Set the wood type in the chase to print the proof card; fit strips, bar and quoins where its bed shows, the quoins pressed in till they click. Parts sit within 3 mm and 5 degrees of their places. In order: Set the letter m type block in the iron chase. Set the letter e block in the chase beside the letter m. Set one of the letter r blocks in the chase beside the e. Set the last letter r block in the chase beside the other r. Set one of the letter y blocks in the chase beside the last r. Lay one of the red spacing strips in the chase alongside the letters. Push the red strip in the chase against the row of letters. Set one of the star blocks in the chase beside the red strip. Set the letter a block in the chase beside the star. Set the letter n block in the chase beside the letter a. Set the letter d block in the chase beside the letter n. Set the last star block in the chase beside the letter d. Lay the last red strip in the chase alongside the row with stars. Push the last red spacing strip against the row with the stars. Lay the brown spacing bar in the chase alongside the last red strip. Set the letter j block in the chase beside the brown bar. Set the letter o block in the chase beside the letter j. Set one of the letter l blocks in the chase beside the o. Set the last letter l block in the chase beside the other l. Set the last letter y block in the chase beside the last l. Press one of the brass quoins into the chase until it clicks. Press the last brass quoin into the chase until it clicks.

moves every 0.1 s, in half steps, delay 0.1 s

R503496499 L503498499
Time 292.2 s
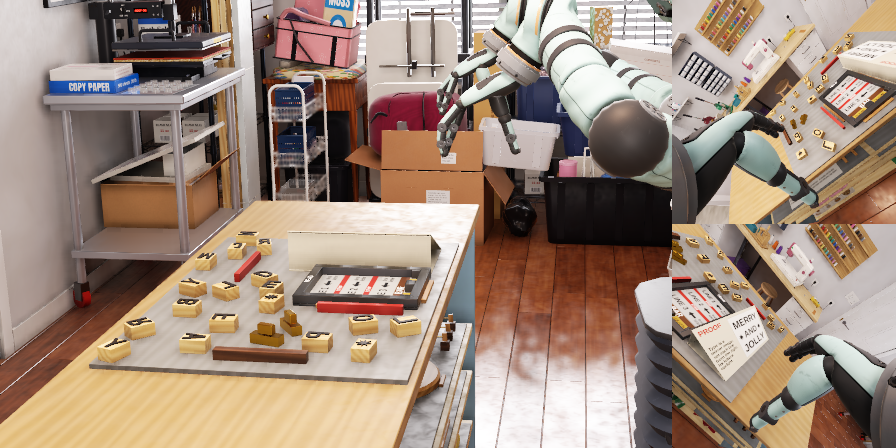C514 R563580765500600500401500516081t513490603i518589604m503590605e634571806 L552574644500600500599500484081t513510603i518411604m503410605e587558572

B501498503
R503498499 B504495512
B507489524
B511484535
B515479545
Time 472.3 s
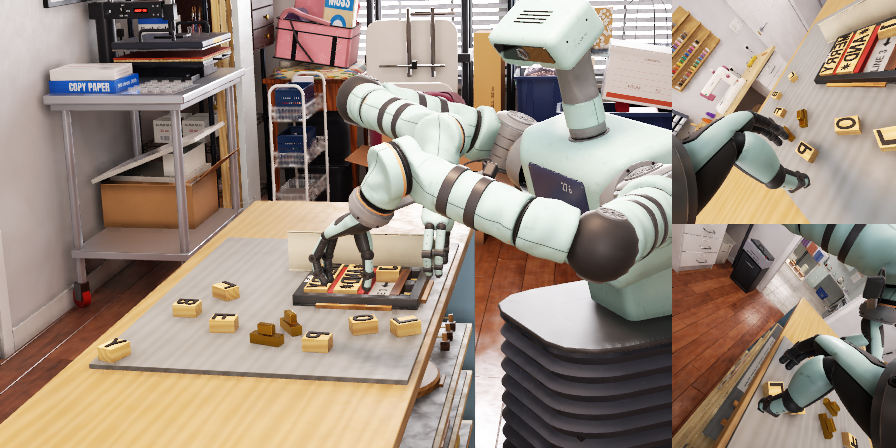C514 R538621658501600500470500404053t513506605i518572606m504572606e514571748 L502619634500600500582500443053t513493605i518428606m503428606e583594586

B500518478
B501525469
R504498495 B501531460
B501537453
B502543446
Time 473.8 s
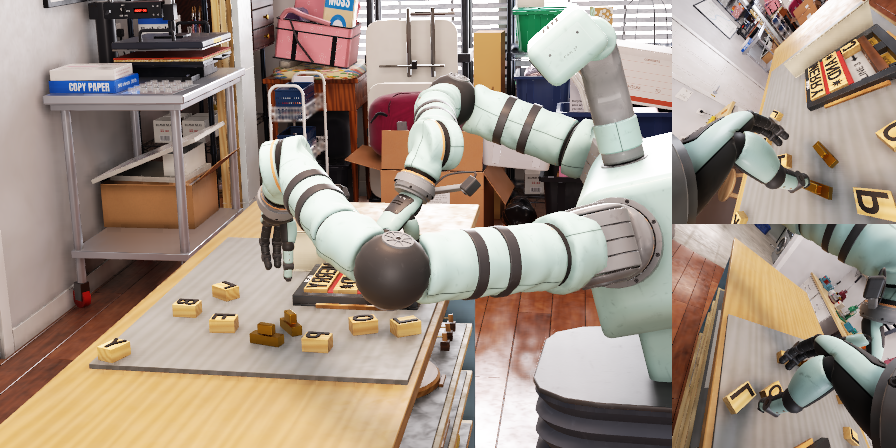C514 R520621651500600500417500444053t513506605i518572606m504572606e558571736 L477619655500600500529500404053t513493605i518428606m503428606e506594568

B504556429
R503498503 B504552434
B503548439
B502543446
B501537453
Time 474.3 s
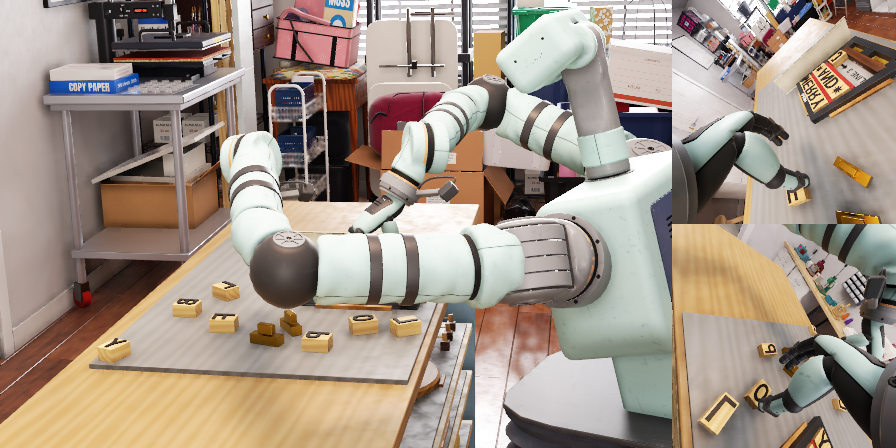C514 R512622653500600499406500467053t513506605i518572606m504572606e570571725 L471619667500600500504500400053t513493605i518428606m503428606e479594575

B501531461
B501525469
B501517478
B500510487
hold
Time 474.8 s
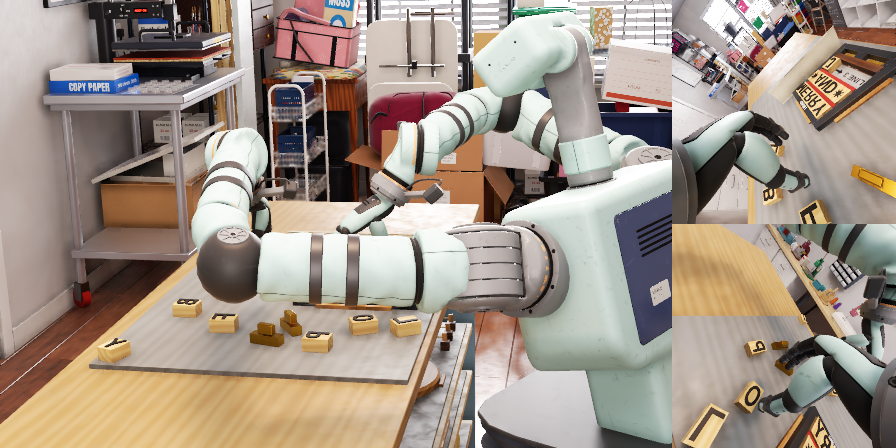C514 R508622654500600500402500479053t513506605i518572606m504572606e575571720 L469619673500600500491500400053t513493605i518428606m503428606e468594580

hold
hold
hold
hold
R502510501
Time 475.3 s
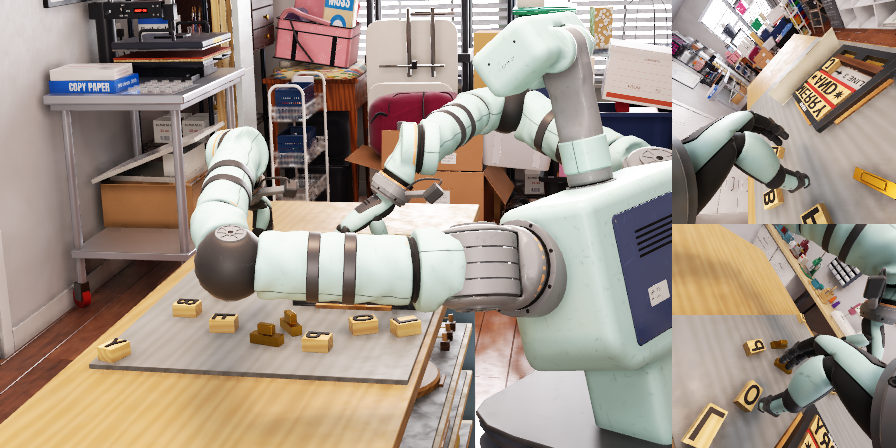C514 R508621654500600499402500479053t513506605i518572606m504572606e574571719 L470619673500600500491500400053t513493605i518428606m503428606e468594580

R504524506
R503548508
R503564508502500501500
R502554505
R504532501
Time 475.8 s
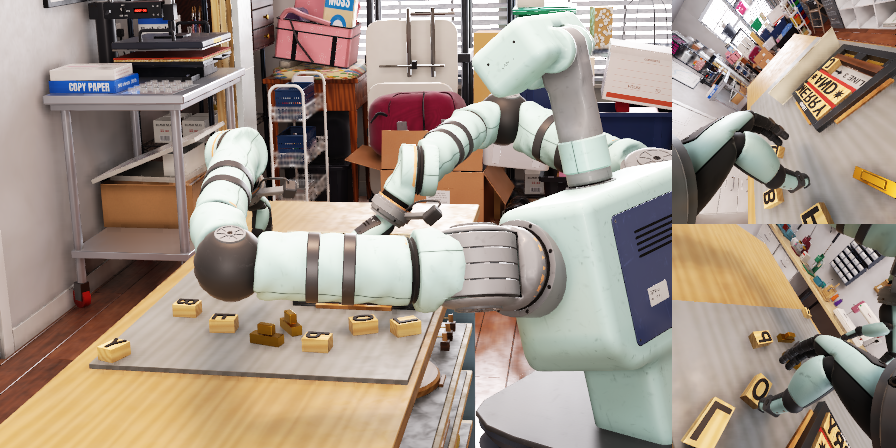C514 R508633655500600500402500479053t513506605i518572606m504572606e573579721 L470619673500600500491500400053t513493605i518428606m503428606e468594580

R504512500
hold
R503498499
hold
R502500501t500501500i500498500m500497500
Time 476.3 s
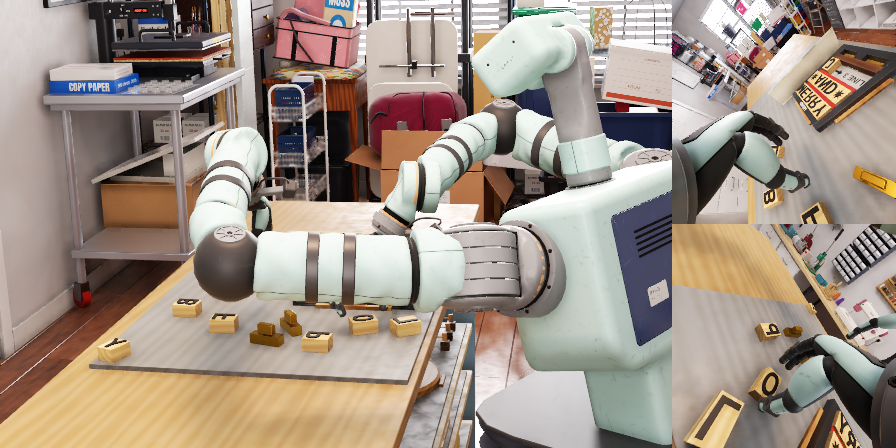C514 R508637655500600500402500479053t513506605i518572606m504572606e573581721 L470619673500600500491500400053t513493605i518428606m503428606e468594580

R504510501t500503500i500496500m500495500
R504520500500498500500i500496500m500495500
R504518500t500503500i500495500m500495500
R502510501t500503500i500495500m500494500
Rt500504500i500495500m500494500
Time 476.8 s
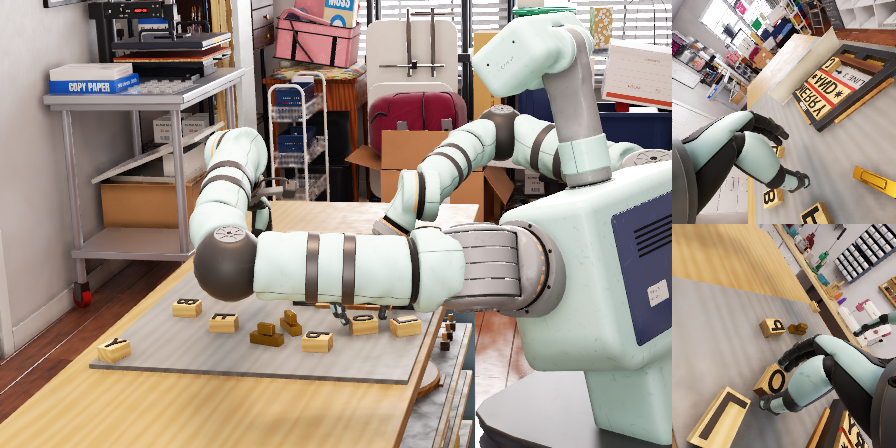C514 R508641655500600500402500478044t513509605i518566606m504566606e572584722 L470619673500600500491500400053t513493605i518428606m503428606e468594580

Ri500494500m500494500
Rt500504500i500494500m500494500
Rt500499500i500494500m500499500
Rt500503499i500498499m500499499
Rt500508499i500497499m500498499
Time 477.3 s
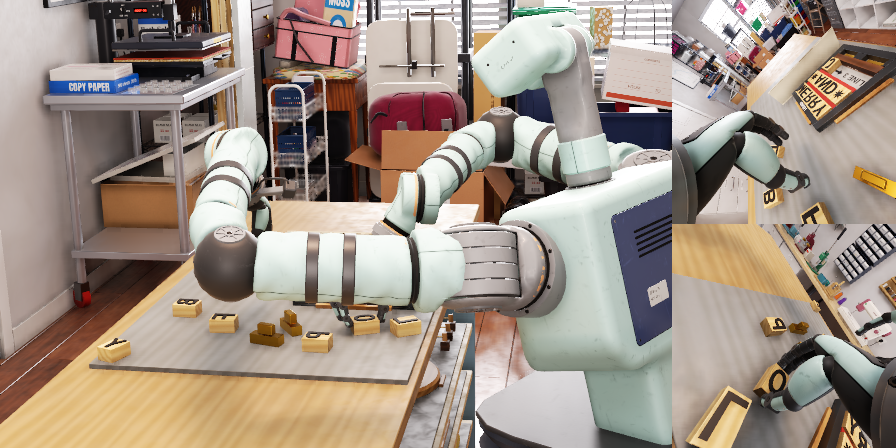C514 R508641655500600500402500478038t513510605i518560606m504560606e572584722 L470619673500600500491500400053t513493605i518428606m503428606e468594580

Rt501514498i500495498m500496498
R504496501
R507482516499504502500i499492499m500494499
R512468535499510502500
R520458574500518500500
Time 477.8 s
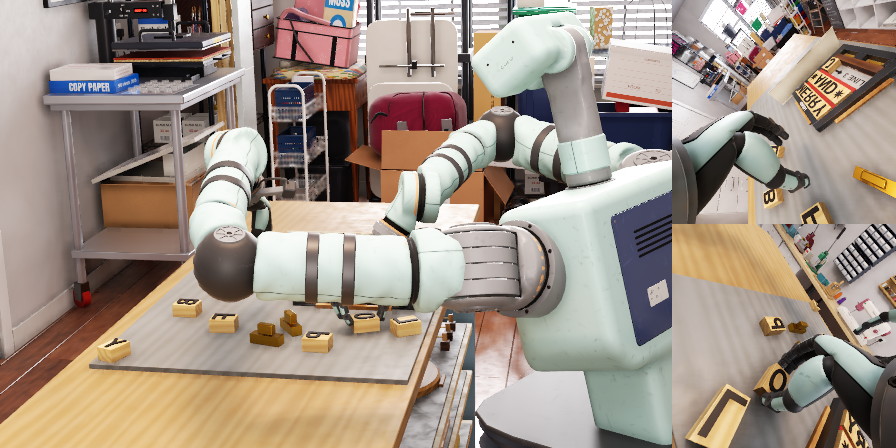C514 R509639658500600500402500480035t513512604i518560605m504560605e575582724 L469619673500600500491500400053t513493605i518428606m503428606e468594580

R527456612500526500500
R531470630500532500500
R533488635501534498500
R531496635501534498500
R529500625501530498500
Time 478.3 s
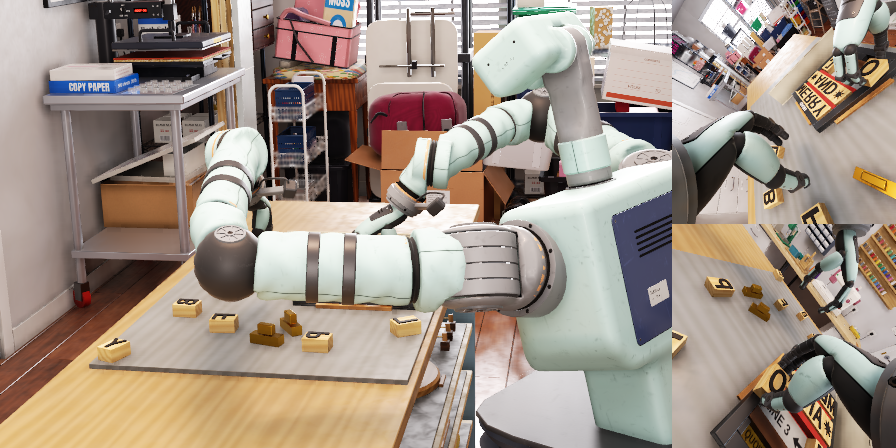C514 R516632690500600500400500507035t513512604i517560606m504559606e599578736 L470619674500600500491500400053t513493605i518428606m503428606e468594580

R522502588502522501500
R515504551502514501500
R507502522
R502500505
hold
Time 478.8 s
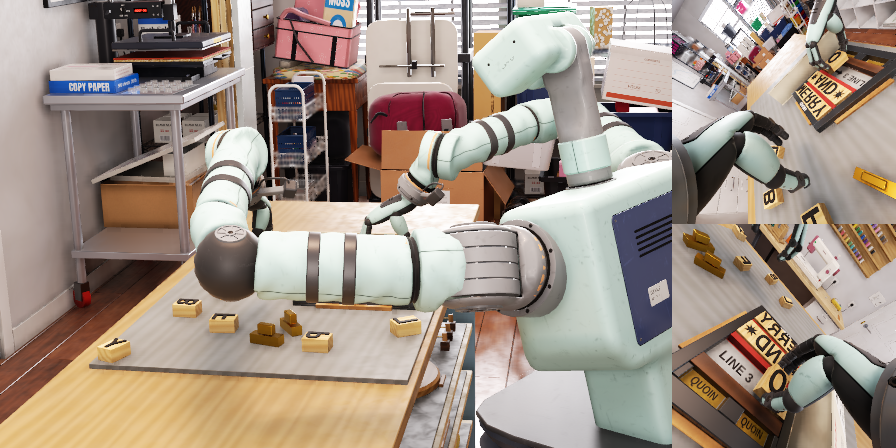C514 R519633707500600500402500521035t513512604i517560606m504559606e607580738 L470619674500600500491500400053t513493605i518428606m503428606e468594580

hold
hold
R500500500502496501500
R497504501504494500500t499512498i500493498m500495498
R497510501
R499512502500498500500
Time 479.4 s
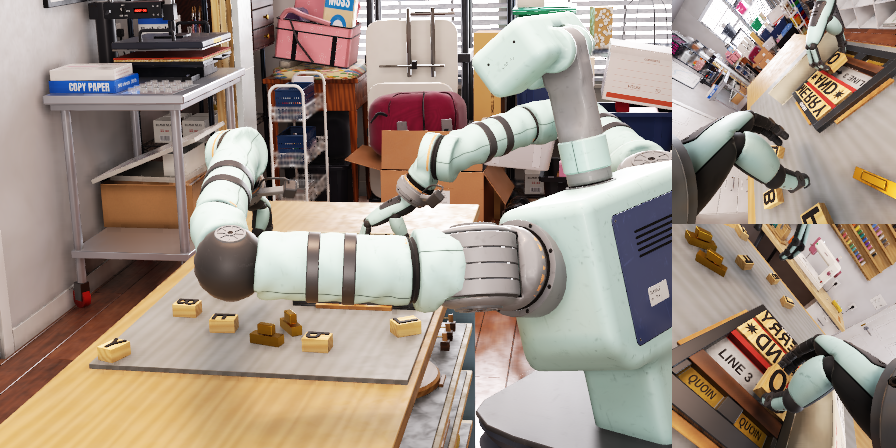C514 R519634707500600502402500519035t513511604i517559605m504559606e606581739 L470619674500600500491500400053t513493605i518428606m503428606e468594580

R504512506
R506510511
R505508510
R502504505
hold
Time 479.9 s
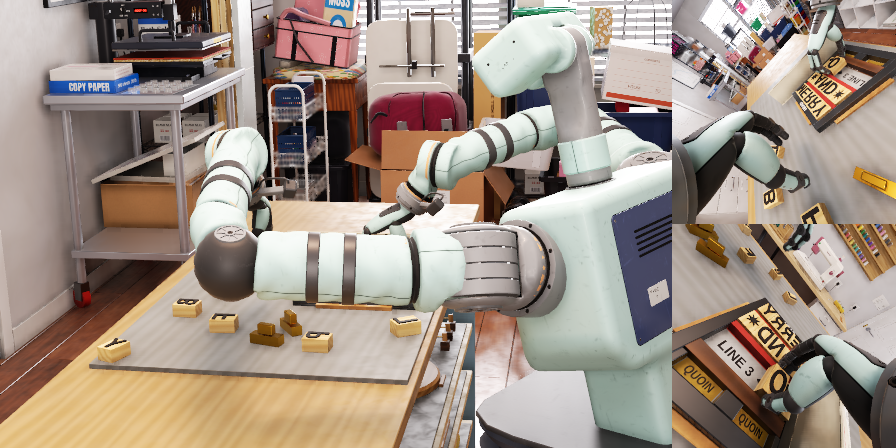C514 R519638710500600501402500518035t512511604i517559605m503559605e608583739 L470619674500600500491500400053t513493605i518428606m503428606e468594580

R503498499
hold
hold
R503498499t501509499i500495499m500497499 L513496494500506500500
R503500499t500503500i500498500m500499500 L528496489500516500500
Rt500499500i500501500m500501500 L561498476500534500500
